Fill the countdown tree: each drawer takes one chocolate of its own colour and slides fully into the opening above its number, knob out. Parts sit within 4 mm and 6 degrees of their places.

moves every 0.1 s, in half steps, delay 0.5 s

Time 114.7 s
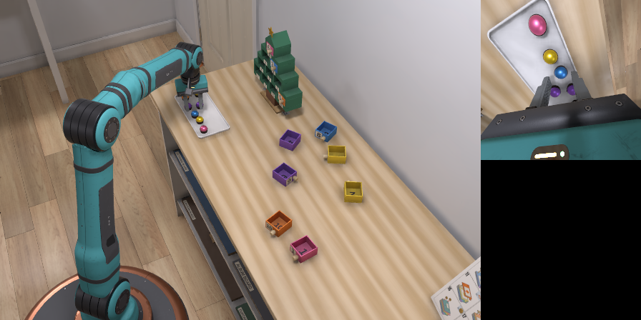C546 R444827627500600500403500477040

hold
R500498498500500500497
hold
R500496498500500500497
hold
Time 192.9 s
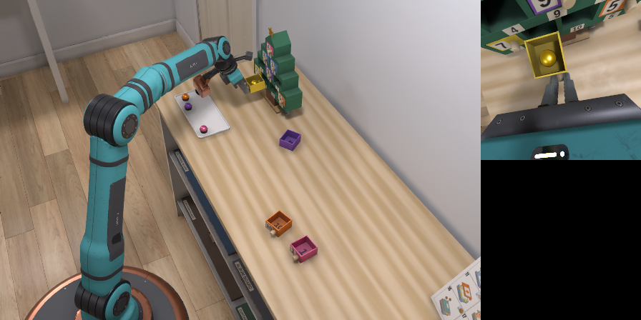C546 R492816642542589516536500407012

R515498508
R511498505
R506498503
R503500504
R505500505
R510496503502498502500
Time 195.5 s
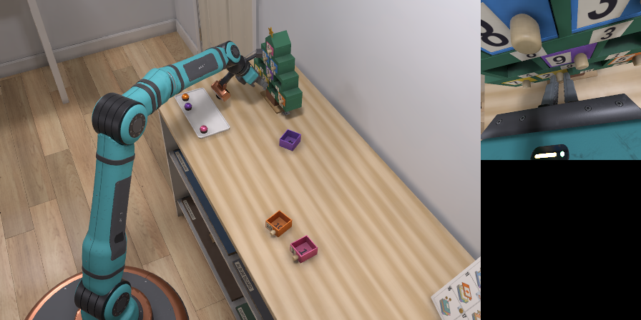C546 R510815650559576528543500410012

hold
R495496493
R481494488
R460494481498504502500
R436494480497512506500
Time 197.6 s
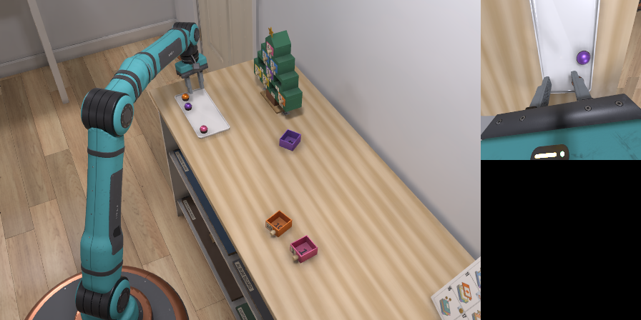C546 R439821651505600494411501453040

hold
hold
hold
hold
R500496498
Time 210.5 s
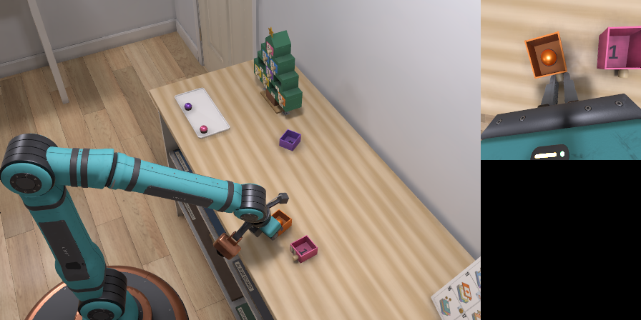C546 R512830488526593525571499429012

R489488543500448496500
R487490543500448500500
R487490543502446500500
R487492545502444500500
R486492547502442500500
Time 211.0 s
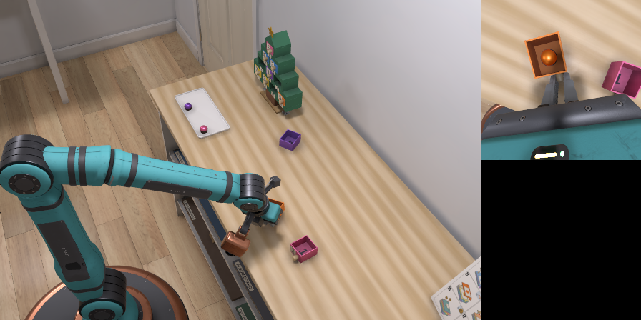C546 R510826497524592529591489460012

R484492546502442500500
R485490544502442500500
R487490545502440500500
R484492546502440500500
R486492547502440500500
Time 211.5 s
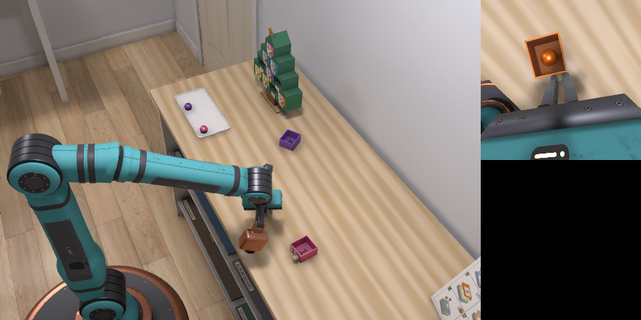C546 R508825507510592537599489502012

R485494544502442500500
R485492542502442500500
R485494542500442502500
R485492542500440502500
R487492543500440502500
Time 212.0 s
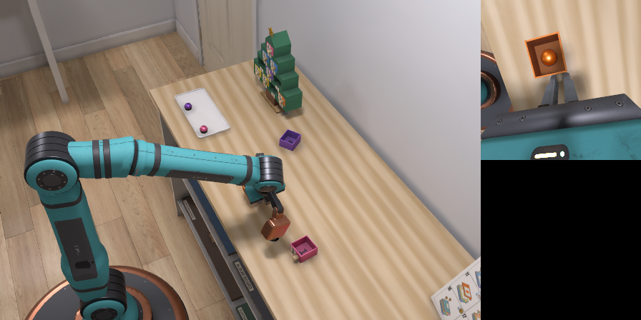C546 R505824518492592538588489547012

R487492543502442500500
R487494541502442500500
R487494541502442502500
R487494541500442502500
R487494541500442502500
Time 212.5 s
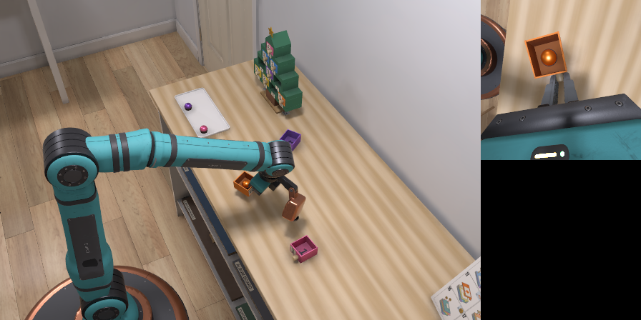C546 R502822528475592530557489581012

R487494541500442500500
R489494539500442500500
R489494539500442502500
R491494539500442502500
R491494541500442502500
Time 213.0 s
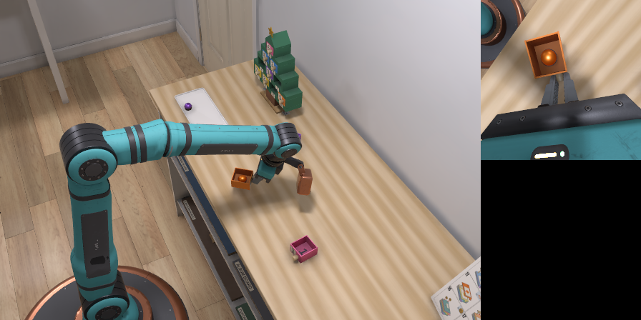C546 R500822537463592516515489598012

R491492539500444502500
R491494539500444500500
R491494537500446500500
R493496525500462500500
hold
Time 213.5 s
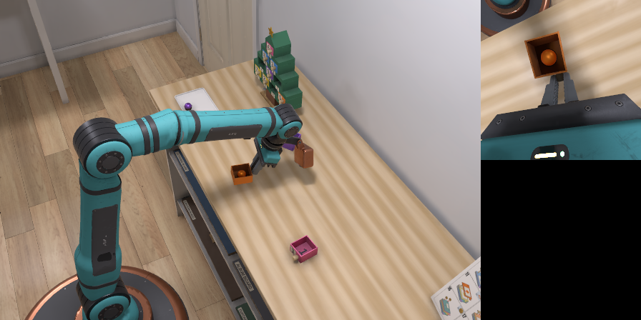C546 R498821546459591497469489595012

hold
hold
hold
R498496514500480500500
R497496528500460500500
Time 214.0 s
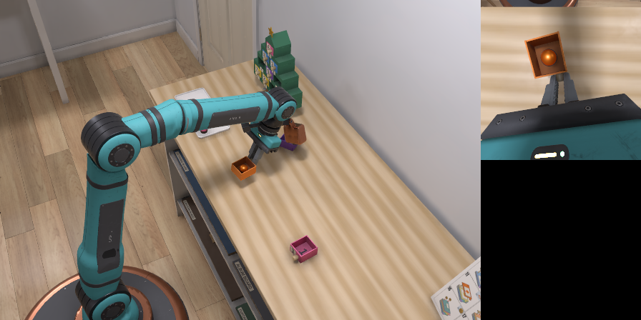C546 R497820553462591483439489578012

R495496540498444502500
R495494542498442502500
R495494540498444502500
R495494540500444500500
R495494542500444500500
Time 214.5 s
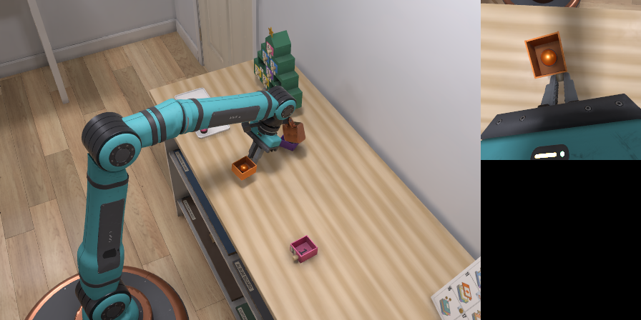C546 R497820555464591479431489572012

R497494542500444500500
R497496542498444500500
R499496542498444500500
R499494542500444500500
R499494544500444500500
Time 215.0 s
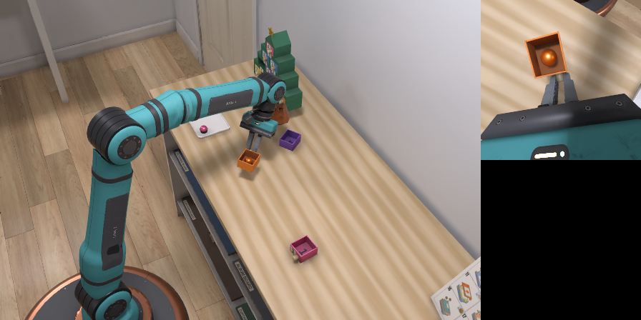C546 R496819564476590464407489534012

R499494544500444500500
R499494544498444500500
R499494544500444500500
R501494544500444498500
R500494546500444498500
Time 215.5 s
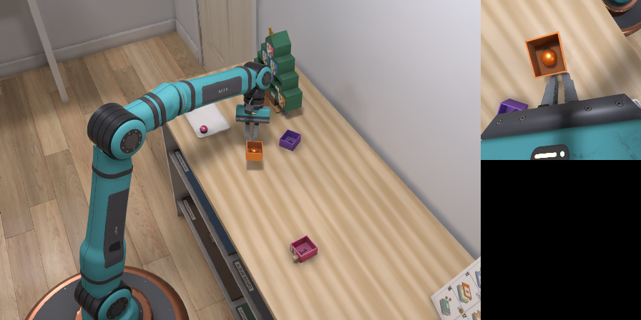C546 R496819574494590457401489491012

R500494546500444498500
R498496548500444500500
R500494546500444500500
R498494548500444498500
R500494548500446498500
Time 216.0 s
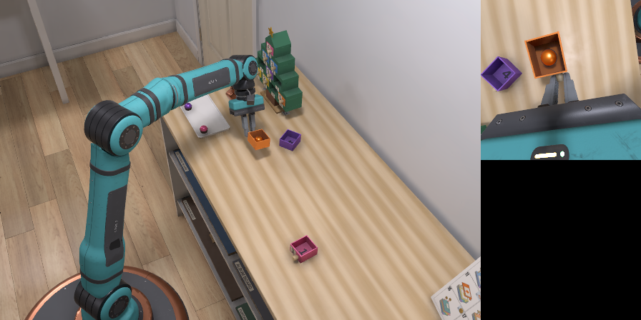C546 R496818585514590458414489449012

R498496548500446498500
R500496548498446500500
R500494548500444498500
R500494550500444498500
R498494550500444498500
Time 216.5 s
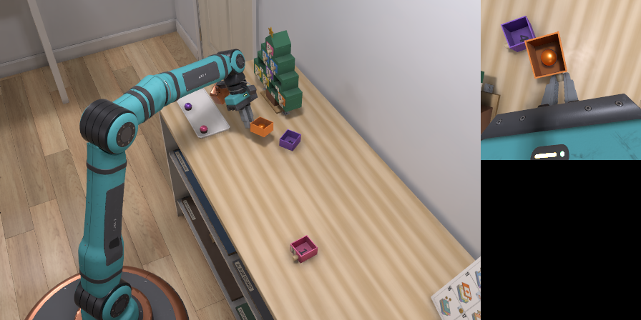C546 R496817596531589467444489418012

R498494550500446500500
R500494552504446498500
R500494552508446499500
R500494552512448499500
R500494552516452502500
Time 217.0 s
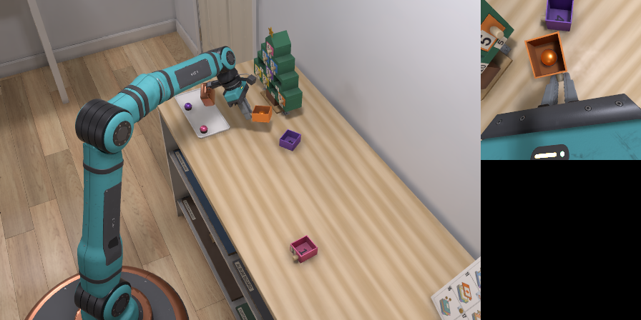C546 R496817608543589483484489402012

R504494549516462504500
R509494545512474503500
R514496532506486503500
R516496520504494500500
R511496507
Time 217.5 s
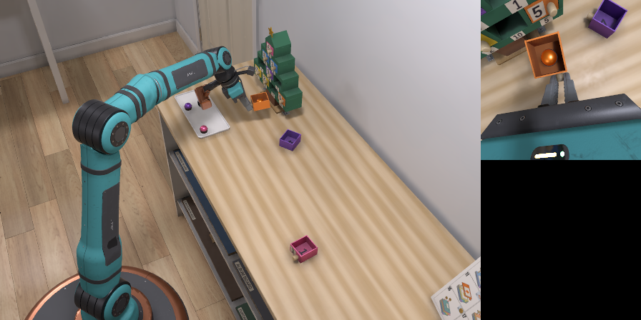C546 R496816620545589506525494403012

R506496501
hold
hold
hold
hold
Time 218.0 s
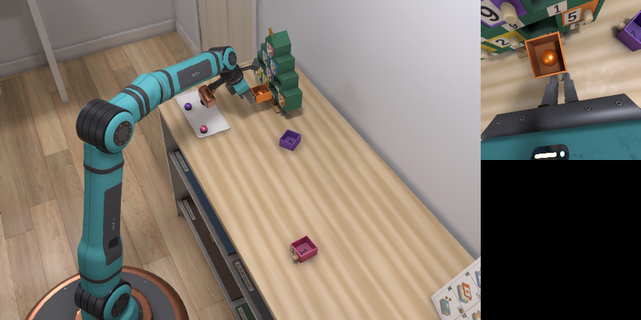C546 R498816628542589517537500407012

R500498496
R501498494
hold
R500496496
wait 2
R508496503
R515496508500502498500
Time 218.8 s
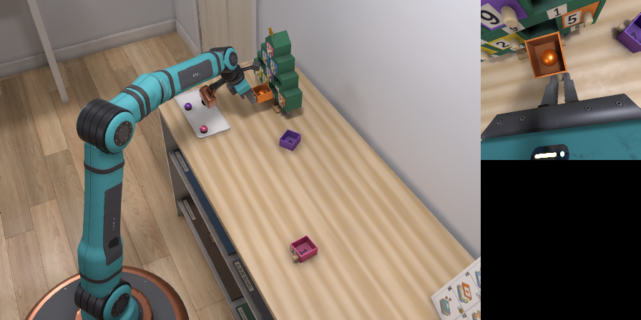C546 R499816627543589517537500407012

R517498508
R513498506
R506498503
R503500504
R505500505500498502500
R510496503500496502500
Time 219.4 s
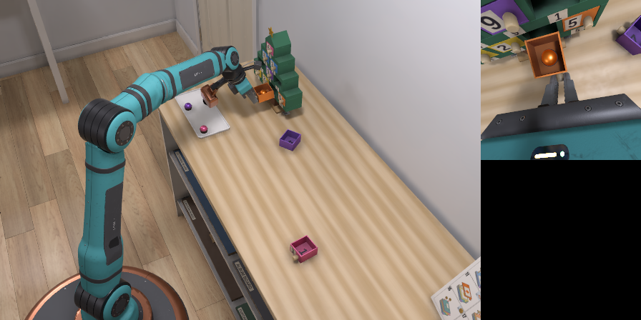C546 R501816629543589516536500407012

R520490500500490500500
R528484501503488494500
R530484504505490493500
R528490505505494489500
R525494509505498489500
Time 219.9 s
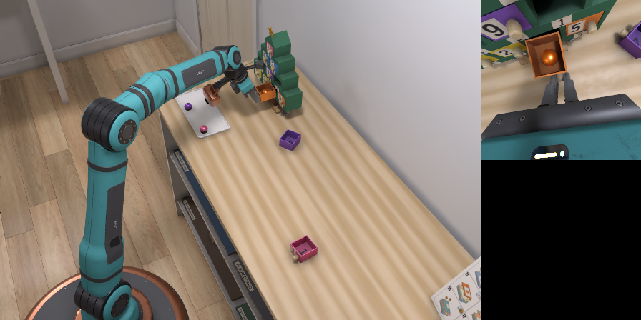C546 R503816630543589516537500407012

R525498511506500487500
R525496511505500489500
R525496509505500489500
R523496509505500489500
R523496509507500489500
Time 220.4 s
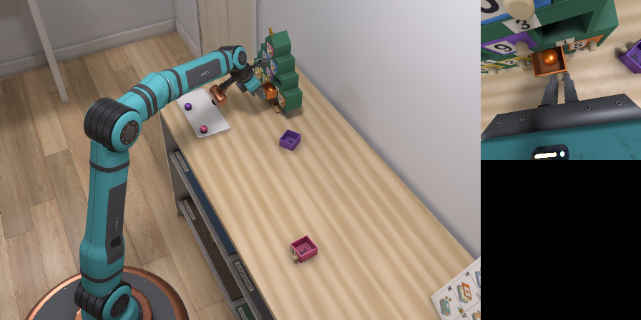C546 R509814631546586522543500410012

R519496508
R515496506
R512496503
R508498501
hold
